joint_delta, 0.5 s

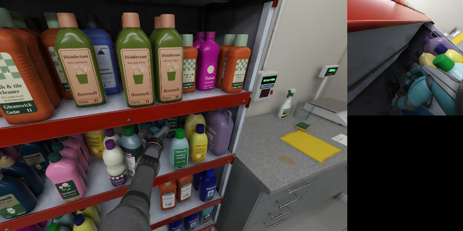R joints -104 36 -112 133 56 -30 76, 506 -94 1265, 99 -3 12, -3 -100 0, 45, tips 13 11 104, 19 68 105, 5 68 105. Torso joints 586. Base. Head -31 29. Camera 17 112 1584, 75 -45 -49, -52 -86 0

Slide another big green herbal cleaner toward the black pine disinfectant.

R706432652410500451479500t500500500i500500500 B500500500 E501500
